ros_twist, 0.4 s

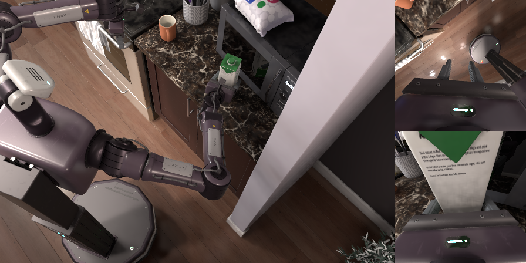R 643 -413 1011, 95 -8 -31, -8 -100 0, 86. L 510 -14 1222, 0 0 -100, -90 -44 0, 42. Camera -225 -568 2241, 42 14 -90, 36 -93 3

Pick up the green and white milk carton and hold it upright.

right_twist: {linear: {x: 0.010, y: -0.001, z: -0.004}, angular: {x: 0.00, y: 0.00, z: 0.00}}
right_gripper: {position: 0.080}
left_twist: {linear: {x: 0.000, y: 0.000, z: 0.000}, angular: {x: 0.00, y: 0.00, z: 0.00}}
left_gripper: {position: 0.042}
